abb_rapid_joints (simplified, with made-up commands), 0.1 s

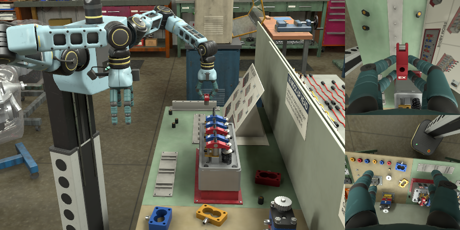R joints 0 111 17 133 -63 87 109, 330 -290 399, 0 0 -100, -44 90 0, 112, tips 19 -66 131, 19 66 131, -19 66 131, -19 -66 131. L joints 53 98 -73 121 -97 70 47, 337 414 198, 0 0 -100, 93 36 0, 16, tips 19 15 130, 19 -17 131, -19 -17 131, -19 16 131. Torso joints 846. Base. Camera 896 -1171 831, -39 83 -40, 91 41 -2
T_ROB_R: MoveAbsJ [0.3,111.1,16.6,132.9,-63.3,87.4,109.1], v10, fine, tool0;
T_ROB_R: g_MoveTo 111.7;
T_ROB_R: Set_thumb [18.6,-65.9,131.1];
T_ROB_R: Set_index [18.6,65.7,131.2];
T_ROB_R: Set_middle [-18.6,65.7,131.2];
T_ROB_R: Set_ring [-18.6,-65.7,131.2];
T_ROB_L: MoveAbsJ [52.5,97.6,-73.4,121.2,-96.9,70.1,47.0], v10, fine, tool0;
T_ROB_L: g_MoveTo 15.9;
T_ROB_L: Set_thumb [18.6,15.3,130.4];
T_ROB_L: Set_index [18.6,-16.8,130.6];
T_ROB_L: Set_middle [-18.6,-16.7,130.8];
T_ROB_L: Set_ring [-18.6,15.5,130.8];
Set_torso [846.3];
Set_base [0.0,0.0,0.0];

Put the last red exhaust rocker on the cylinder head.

T_ROB_R: MoveAbsJ [0.4,111.0,16.5,132.9,-63.3,87.4,109.1], v10, fine, tool0;
T_ROB_R: Set_thumb [18.6,-65.8,131.2];
T_ROB_L: MoveAbsJ [55.5,87.2,-67.8,122.9,-98.0,80.8,29.9], v500, fine, tool0;
T_ROB_L: g_MoveTo 1.1;
T_ROB_L: Set_thumb [18.6,0.8,124.1];
T_ROB_L: Set_index [18.6,5.8,119.9];
T_ROB_L: Set_middle [-18.6,6.6,119.3];
T_ROB_L: Set_ring [-18.6,-7.3,119.4];
Set_base [0.1,-0.1,0.0];
